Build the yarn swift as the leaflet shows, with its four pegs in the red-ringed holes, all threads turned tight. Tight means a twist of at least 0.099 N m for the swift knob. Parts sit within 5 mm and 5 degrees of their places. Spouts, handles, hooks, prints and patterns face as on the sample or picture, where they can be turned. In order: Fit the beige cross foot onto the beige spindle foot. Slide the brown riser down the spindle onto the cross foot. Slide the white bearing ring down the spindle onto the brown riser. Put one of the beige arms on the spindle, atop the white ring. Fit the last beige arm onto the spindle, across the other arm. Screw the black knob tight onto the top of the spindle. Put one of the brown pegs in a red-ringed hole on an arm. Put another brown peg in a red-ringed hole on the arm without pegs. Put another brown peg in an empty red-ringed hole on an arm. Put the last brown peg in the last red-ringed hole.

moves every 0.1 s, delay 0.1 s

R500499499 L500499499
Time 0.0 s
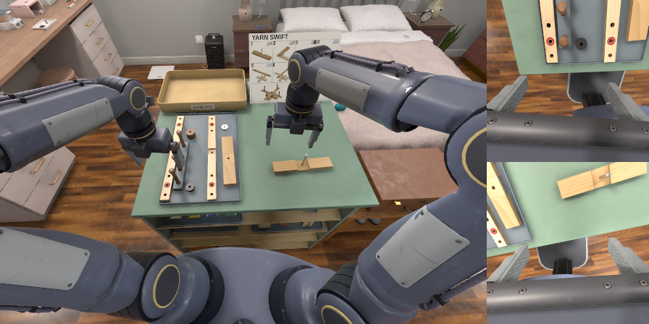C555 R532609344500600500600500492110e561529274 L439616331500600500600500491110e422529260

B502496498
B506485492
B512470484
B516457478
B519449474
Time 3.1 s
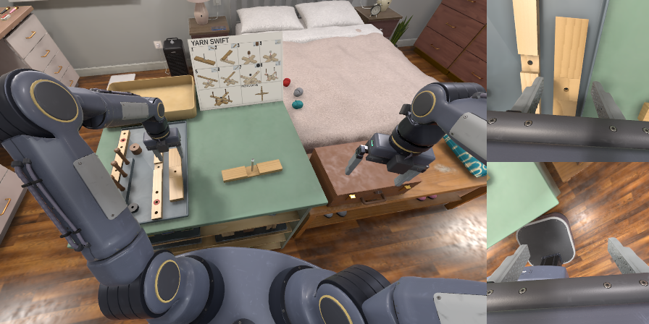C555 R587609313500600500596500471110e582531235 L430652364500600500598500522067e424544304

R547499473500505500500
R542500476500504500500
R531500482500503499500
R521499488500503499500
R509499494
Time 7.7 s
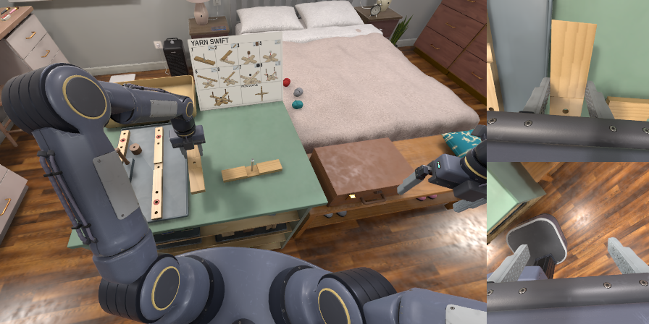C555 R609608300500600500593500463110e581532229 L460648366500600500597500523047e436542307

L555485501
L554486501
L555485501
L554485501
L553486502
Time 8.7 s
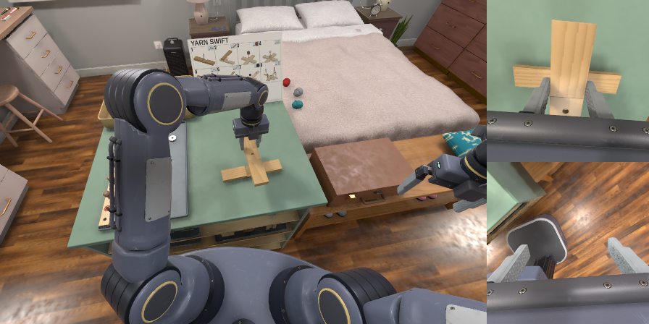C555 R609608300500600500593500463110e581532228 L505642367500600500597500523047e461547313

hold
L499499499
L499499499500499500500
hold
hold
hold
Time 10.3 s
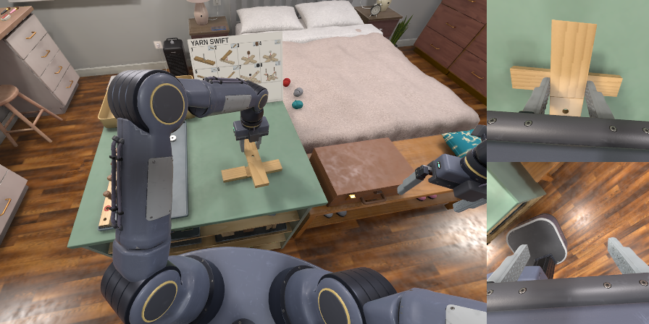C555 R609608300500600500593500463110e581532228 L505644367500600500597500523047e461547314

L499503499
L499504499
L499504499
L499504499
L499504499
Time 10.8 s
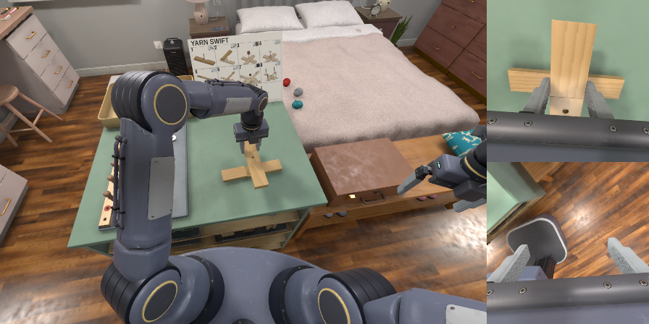C555 R609608300500600500593500463110e581532228 L505646367500600500597500523047e462548314

L499504499
L499504499
L499504499
L499503499
L499503499
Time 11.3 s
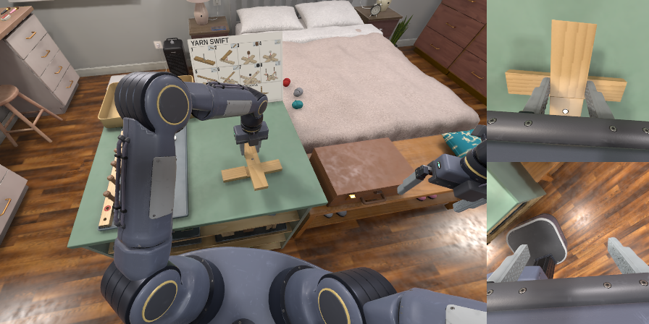C555 R609608300500600500593500463110e581532228 L505649367500600500597500523047e462549315

L499502499
L499501499
hold
hold
hold
L499504499
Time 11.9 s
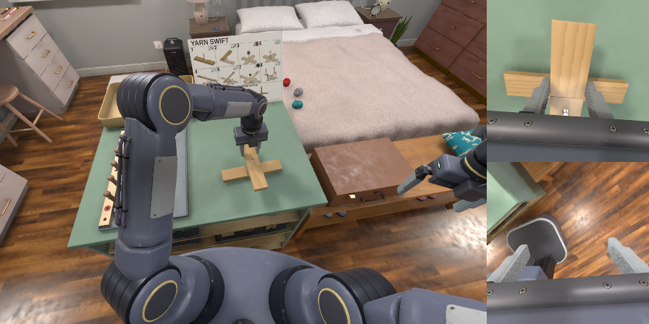C555 R609608300500600500593500463110e581532228 L505650367500600500597500523047e463550316

L499509499
L499516499
L499520500
L499518500
L499513499
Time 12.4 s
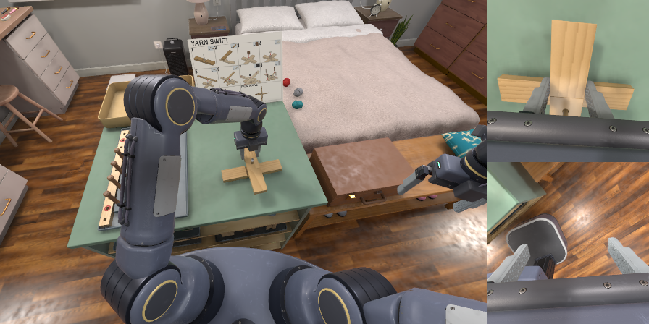C555 R609608300500600500593500463110e581532228 L505657367499600500597501523047e464553319

L499506499
hold
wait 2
L500499499
L500500499
L500501499
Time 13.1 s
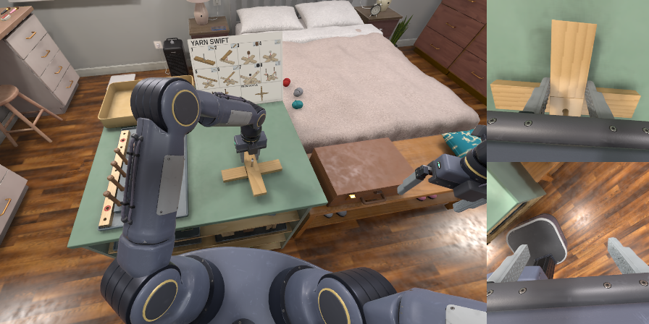C555 R609608300500600500593500463110e581532228 L505660367500600500597500523047e465554319

L499502499
L499503499
L499504499
L499504499
L499504499
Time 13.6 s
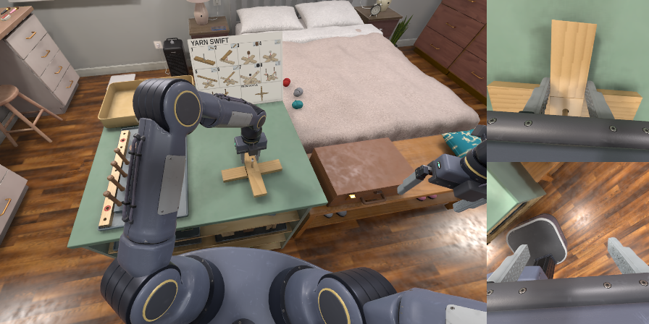C555 R609608300500600500593500463110e581532228 L505663367500600500597500523047e465555320

L499504499
L499504499
L499504499
L499503499
L499502499
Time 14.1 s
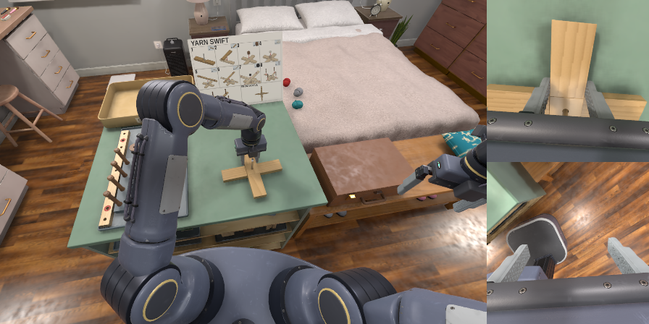C555 R609608300500600500593500463110e581532228 L505665367500600500597500523047e466556321

hold
hold
hold
L499499499500499500515
hold
hold
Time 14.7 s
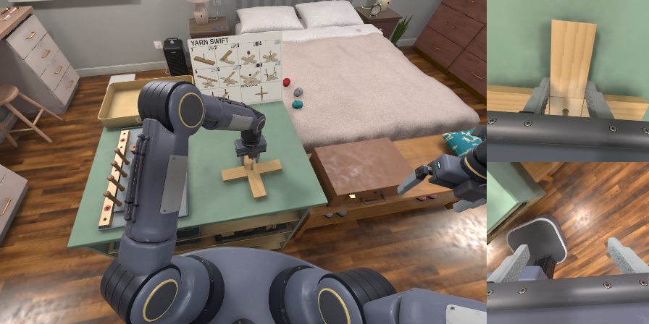C555 R609608300500600500593500463110e581532228 L505666367499600500597500523057e466557321

hold
hold
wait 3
L499493500
L497486500
L487479501
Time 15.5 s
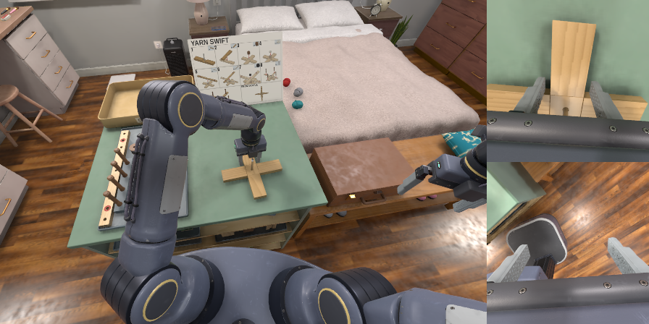C555 R609608300500600500593500463110e581532228 L504662367500600500597500523062e465555320

L474478502500500499490
L459485504
L450493506
L446497507
L444497507
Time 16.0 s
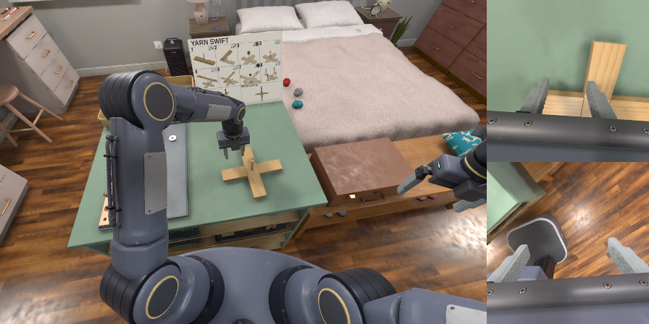C555 R609608300500600500593500463110e581532228 L484656370500600500597499523052e452550317

L445497506
L446498506
L445498506
L446497507
L447497507
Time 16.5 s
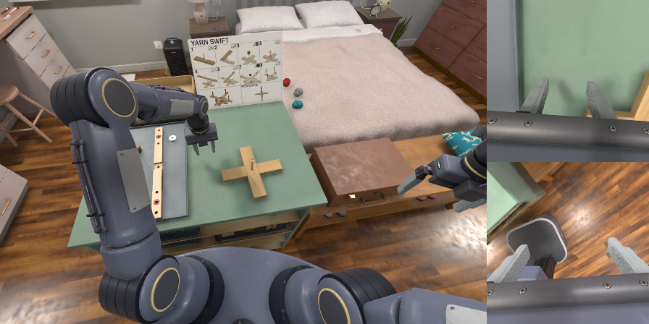C555 R609608300500600500593500463110e581532228 L453655374501600500597499523052e437549314

L447498506
L447498506
L445497506
L447497506
L447497506e476510499
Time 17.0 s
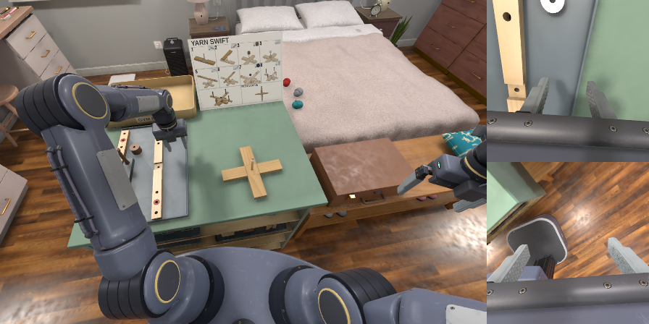C555 R609608300500600500593500463110e581532228 L427654378501600500597499523052e424551313

L447498506
L447498507
L446497507
L447497506
L450498505
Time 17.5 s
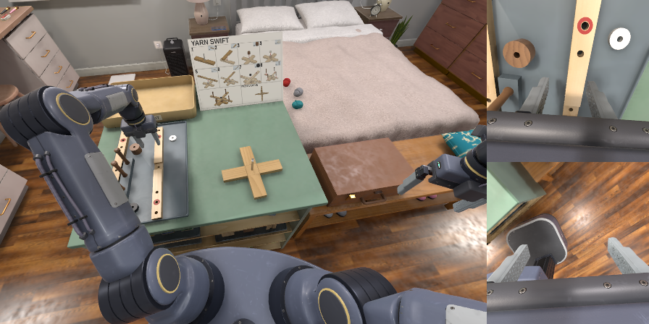C555 R609608300500600500593500463110e582532228 L399653381501600500597500523052e413558313

L457498505
L469498504
L480498502
L491499500
L497499500
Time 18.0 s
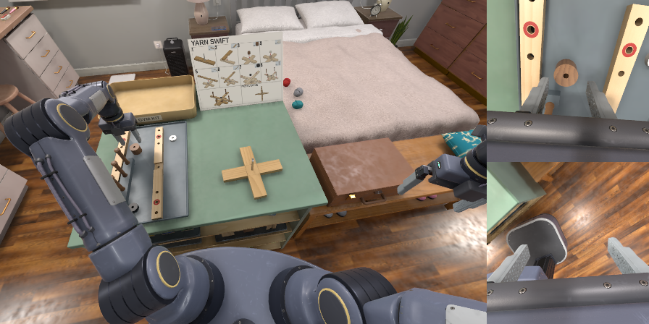C555 R609608300500600500593500463110e582532228 L384653383501600500597500523052e408564315

hold
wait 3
L501498499
L502498499
hold
hold
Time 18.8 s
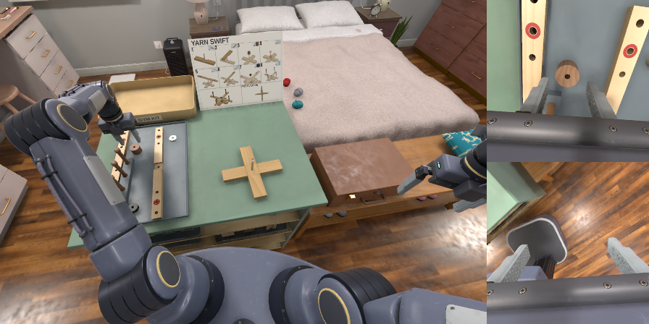C555 R609608300500600500593500463110e582532228 L385653383500600500597500523052e409564315

hold
L500505499
L500512499
L500522499
L500527499
L500524499
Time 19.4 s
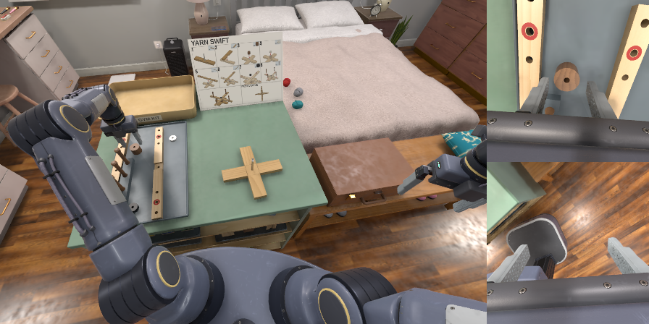C555 R609608300500600500593500463110e582532228 L385661383500600500597500523052e408568317

L499516499
L499507499
L500502499
hold
L501499499500501500460
L500499499500501500460
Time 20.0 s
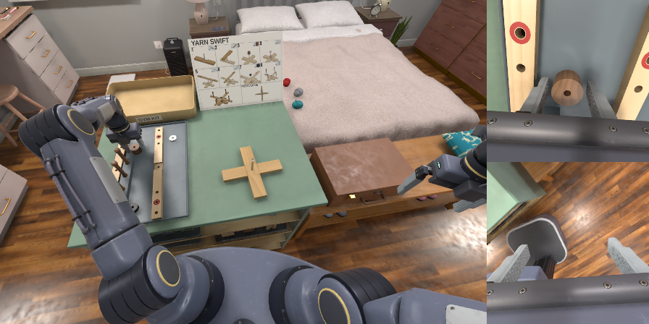C555 R609608300500600500593500463110e582532228 L384665383500600500597500523052e407570318

L500499499500500500460
hold
hold
hold
L500499500500500500460
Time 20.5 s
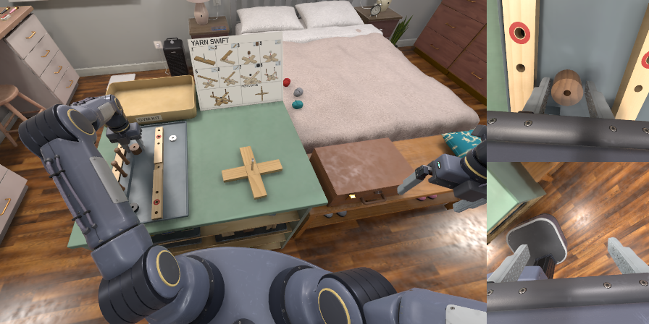C555 R609608300500600500593500463110e582532228 L384665383500600500597500523039e407570318

L500499500500500500490
L501499499500500500490
L501499499500500500490
L500499499
hold
hold
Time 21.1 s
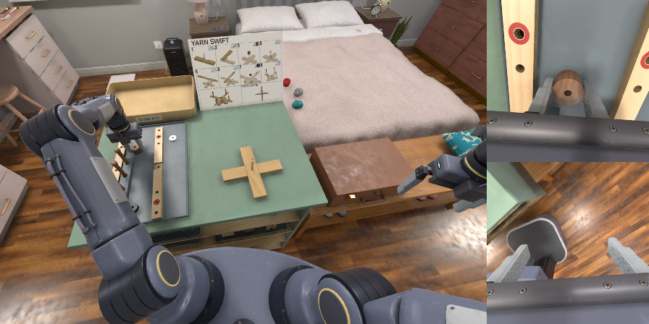C555 R609608300500600500593500463110e582532228 L384665383500600500597500523039e407570318

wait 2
L500492499
L503484499
L514476496
L528473493
L542477490
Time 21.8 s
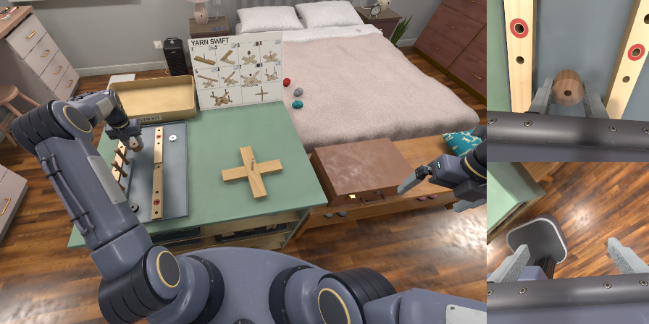C555 R609608300500600500593500463110e582532228 L390657382500600500597500523039e410563315

L551486488
L556490487
L557490487
L555490488
L556490488
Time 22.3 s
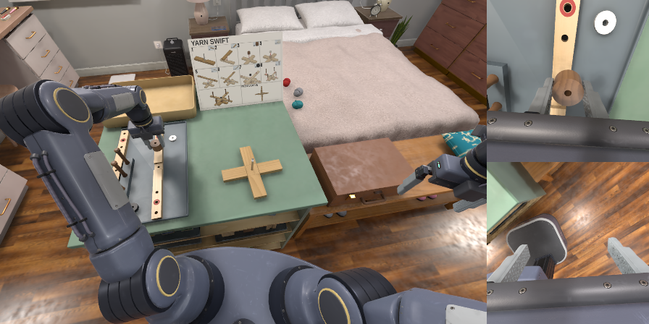C555 R609608300500600500593500463110e582532229 L419651376500600500597500523039e421550310

L554490487
L555490487
L556490487e518490495
L556490488500500500500e518491497
Re503501500 L555491488e519493498
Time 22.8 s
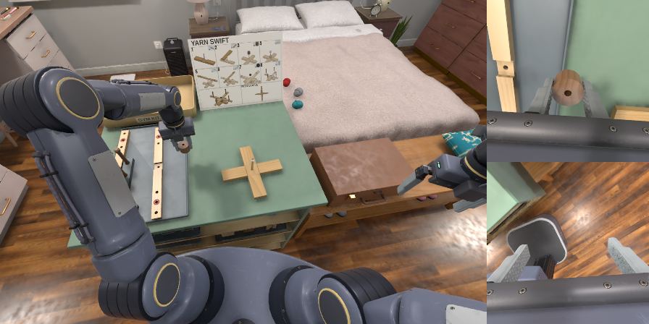C555 R609608300500600500593500463110e581532229 L447646370500600500597500523039e431544307

L557491487
L555491487
L555490488
L554490488
L556490487
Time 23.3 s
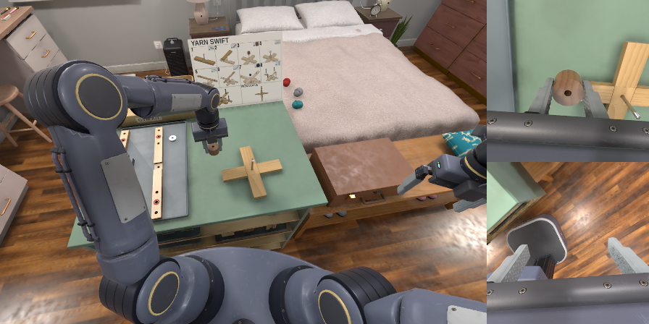C555 R609608300500600500593500463110e582533228 L477641364500600500597500523039e443541307

L555490487
L554491488
L551495488
L544501490
L527508494
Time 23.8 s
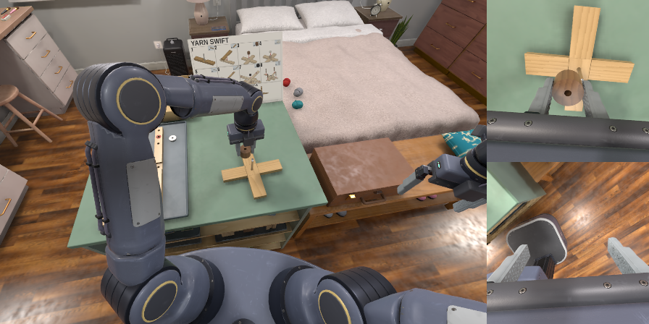C555 R609608300500600500593500463110e582533228 L504639358500600500597500523039e458542308

L511512497
L500509499
hold
hold
hold
hold
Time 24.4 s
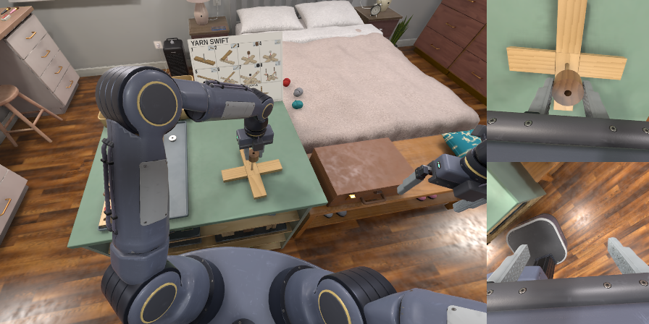C555 R609608300500600500593500463110e582533228 L507642357500600500597500523039e460543309

hold
hold
L498499499
hold
L498500499
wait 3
L499501500
L499503500
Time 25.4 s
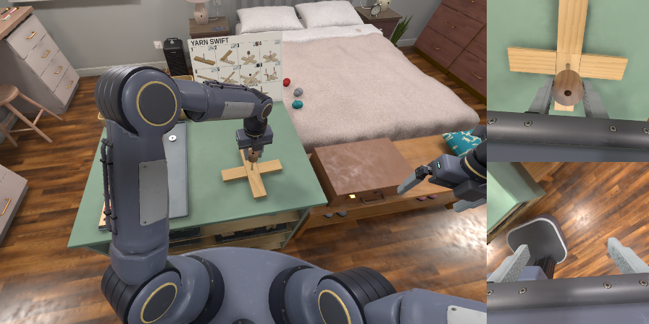C555 R609608300500600500593500463110e582533228 L507643357500600500597500523039e460543309

L499504500
L499504499
L499504499
L499505499
L499505499
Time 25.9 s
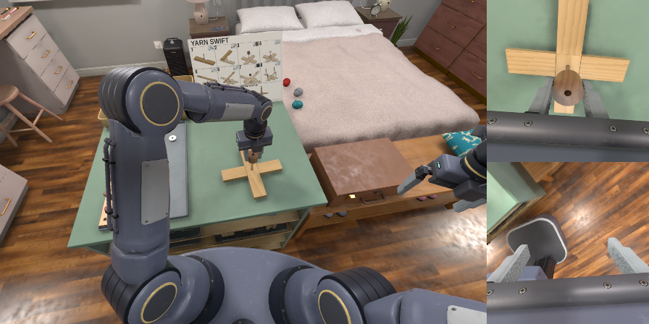C555 R609608300500600500593500463110e582533228 L507645358500600500597500523039e461544310

L499505499
L499505499
L499504499
L499502499
hold
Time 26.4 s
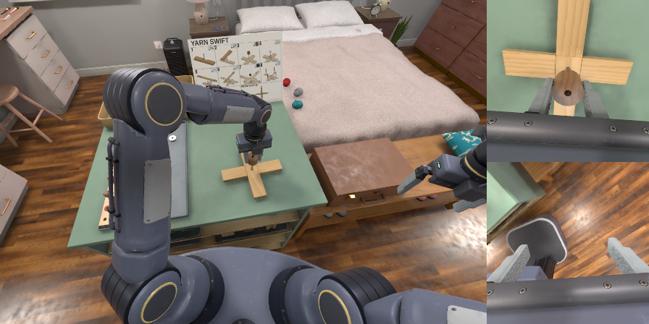C555 R609608300500600500593500463110e582533228 L507648357500600500597500523039e462545311

hold
hold
L499504499
L499509499
L499516499
L499519500
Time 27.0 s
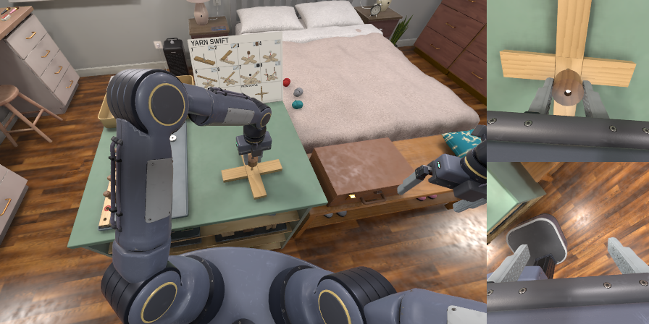C555 R609608300500600500593500463110e582533228 L507653357500600500597500523039e463547313

L499522499
L499520499
L499515499
L499510499
L499505500
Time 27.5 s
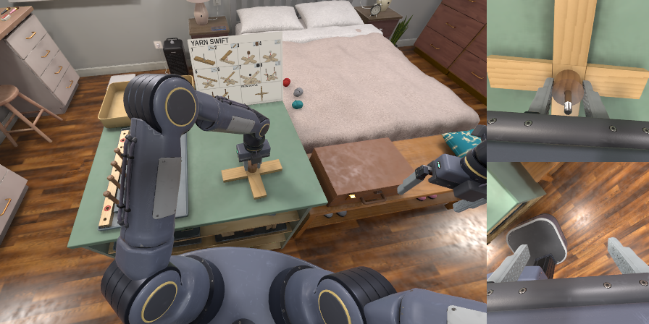C555 R609608300500600500593500463110e582533228 L507661357500600500597500523039e465551316

hold
hold
hold
L499499499500500500515
hold
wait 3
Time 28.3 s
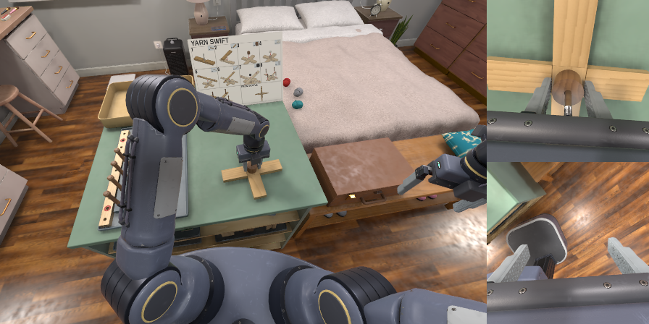C555 R609608300500600500593500463110e582533228 L507662358500600500597500523054e465551316

hold
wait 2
L500493499
L499485499
L499472499
L497462500
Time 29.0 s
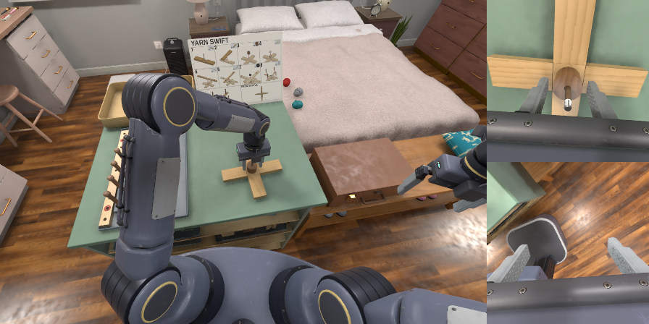C555 R609608300500600500593500463110e582533228 L507656357500600500597500523054e464548314

L487458505
L475463511500500500496
L462480518
L455496521
L451506523e474506508
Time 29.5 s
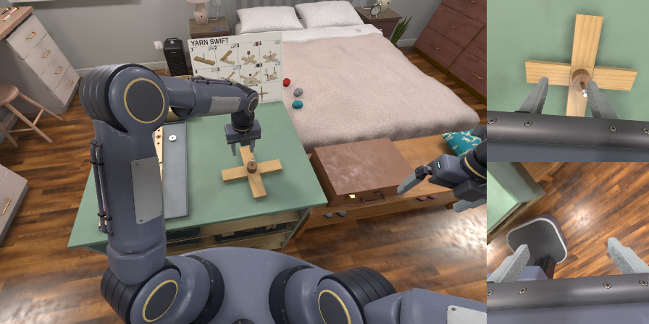C555 R609608300500600500593500463110e582533228 L493642364500600500597500523054e453543310

L450507523
L452507522
L452507523
L453508523
L451508523
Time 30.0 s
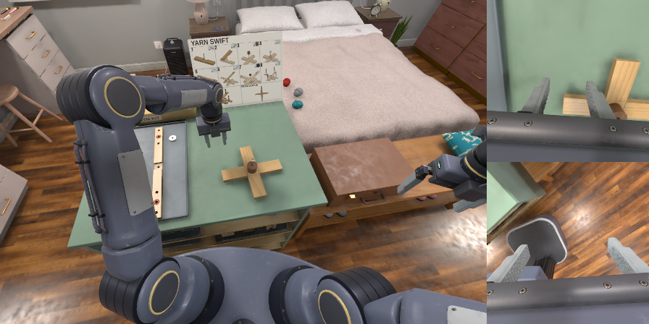C555 R609608300500600500593500463110e582533228 L468646377500600500597500523050e441548315

L451507522
L451507522501500500500
L453508522
L453507523
L453507522
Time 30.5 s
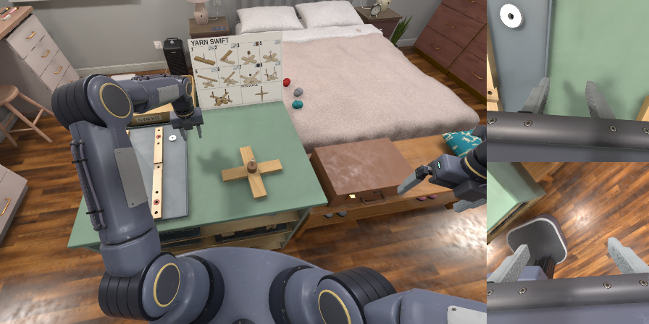C555 R609608300500600500593500463110e582533228 L442650389500600500597500523050e432556320

L453507522
L456507521
L462506518
L472504513
L482502508
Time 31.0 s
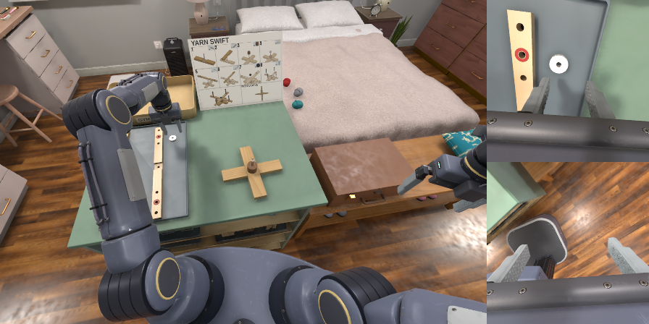C555 R609608300500600500593500463110e582533228 L422654399500600500597500523050e425568326

L491500504
hold
hold
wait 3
L501499499
hold
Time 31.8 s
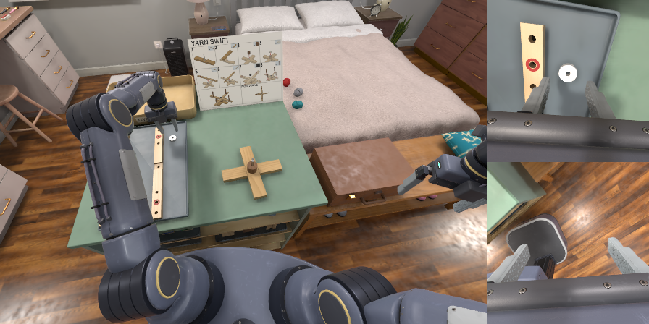C555 R609608300500600500593500463110e582533228 L419654401500600500597500523050e425569327

hold
hold
L500505499
L500512499
L500521499
L500526499
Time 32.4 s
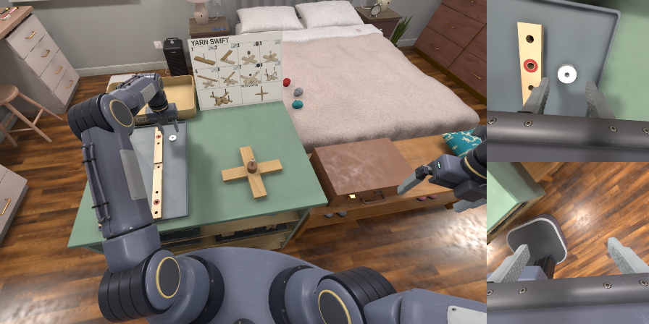C555 R609608300500600500593500463110e582533228 L420659401500600500597500523050e425571328

L500524499
L499515499
L499507499
hold
hold
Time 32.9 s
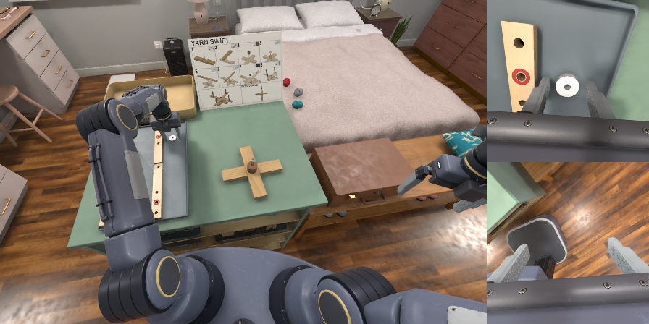C555 R609608300500600500593500463110e582533228 L419667401500600500597500523050e424575329

L501499499500500500460
L501499499500500500460
L500499499500500500460
hold
hold
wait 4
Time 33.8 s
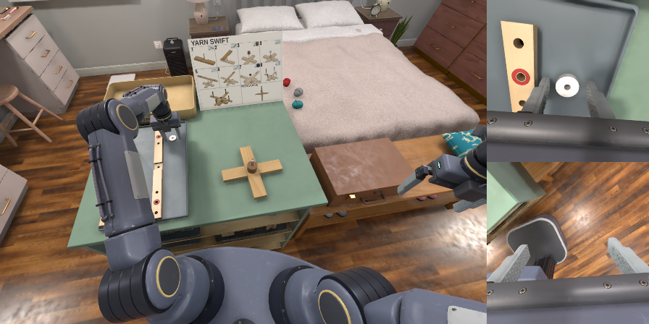C555 R609608300500600500593500463110e582533228 L420667400500600500597500523044e424575329

L500499499500500500463
hold
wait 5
L500493499
L502485498
L511476494
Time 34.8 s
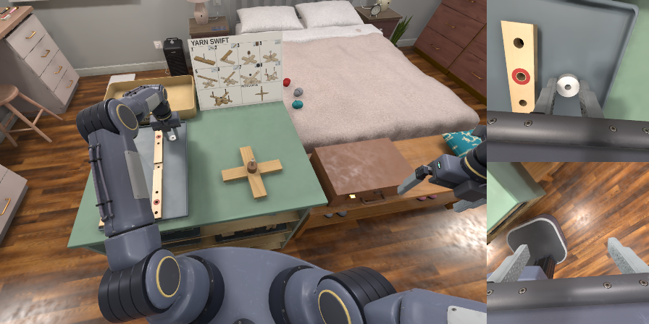C555 R609608300500600500593500463110e582533228 L420664400500600500597500523030e425573329

L523472488
L536477481
L545483477
L548488475e514476487
L550488475
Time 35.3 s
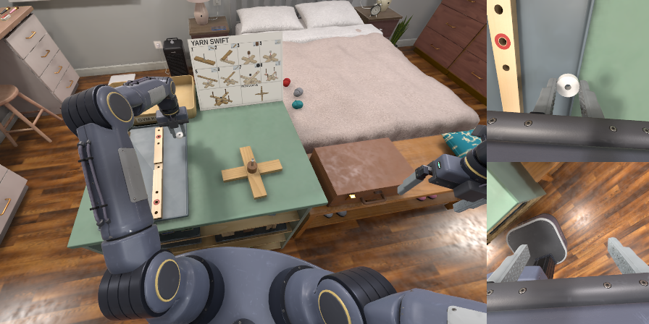C555 R609608300500600500593500463110e582533228 L436654393500600500597500523030e431559322

L549488475
L548488475
L550488474
L549489475
L548489475
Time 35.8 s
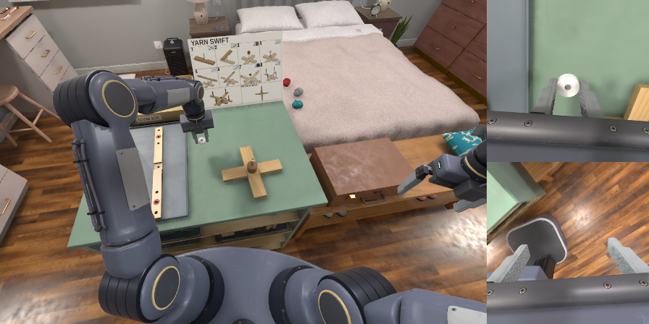C555 R609608300500600500593500463110e582533228 L462648380500600500597500523030e441549315

L549488475
L548488476
L549488475
L549488475
L547490475
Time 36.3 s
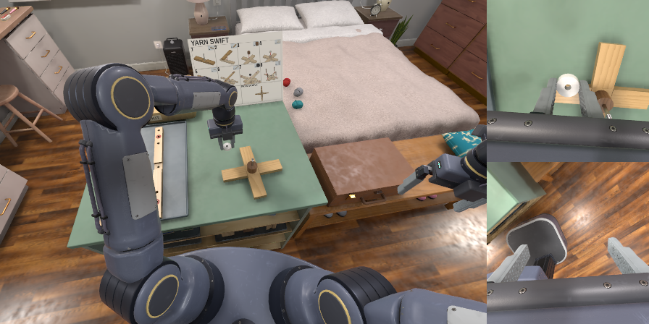C555 R609608300500600500593500463110e582533228 L488642367500600500597500523030e452543310

L545494477
L539499480
L523506488
L509512495
L501509499
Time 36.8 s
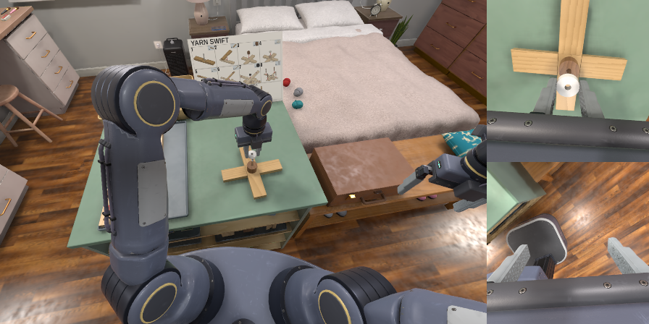C555 R609608300500600500593500463110e582533228 L507642358500600500597500523030e461543309

L499503499
hold
hold
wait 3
L498500499
hold
